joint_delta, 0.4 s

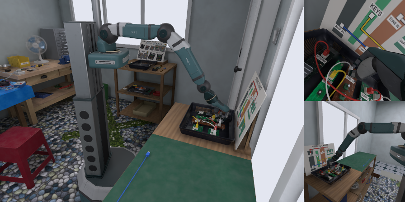R joints 15 81 64 -4 7, 740 -164 829, 6 6 -100, 94 -35 4, 2, tips 15 35 124, 16 59 125, 7 45 64. Torso joints 799. Base. Camera 376 -1080 1358, -4 91 -42, 100 6 2

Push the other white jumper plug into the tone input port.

R509489510501499498t501506498i501494498m500501500
